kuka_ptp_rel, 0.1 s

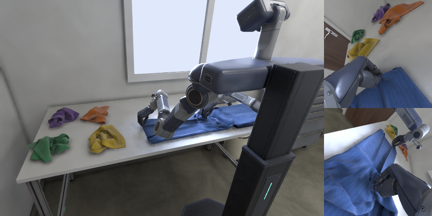R joints 50 41 -72 85 71 -74 -74, 481 -121 843, 20 2 -98, -3 100 2, 0, tips 15 39 124, 22 51 126, 3 48 126, -12 47 121, -28 49 109. L joints 27 38 -45 69 -13 -101 94, 540 339 827, 1 3 -100, -7 -100 -3, 0, tips 15 -44 123, 22 -51 126, 3 -48 126, -13 -47 122, -27 -49 109. Torso joints 602. Base. Camera -480 598 1491, 83 -32 -46, -34 -94 4

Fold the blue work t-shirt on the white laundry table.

R: PTP_REL {A1 -0.01, A2 0.02, A3 0.21, A4 -0.25, A5 0.42, A6 -0.19, A7 0.01}
